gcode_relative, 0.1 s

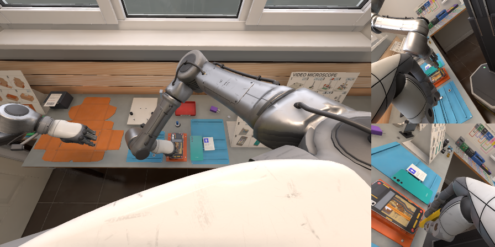R 365 -9 118, -4 -2 -100, -31 -95 4, 4, tips 17 38 134, 26 59 135, 8 58 135, -11 38 70. L 451 300 273, -6 -17 -98, 31 94 -17, 0, tips 23 -48 87, 19 -52 135, 6 -47 80, -11 -44 71. Base. Head -18 60. Camera 119 -17 829, 47 -16 -87, -31 -95 0

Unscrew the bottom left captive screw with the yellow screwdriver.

T1 G91 G1 X-0.1 Y-0.1 Z1.7 A0.0 B0.2 C-10.0 S0.0
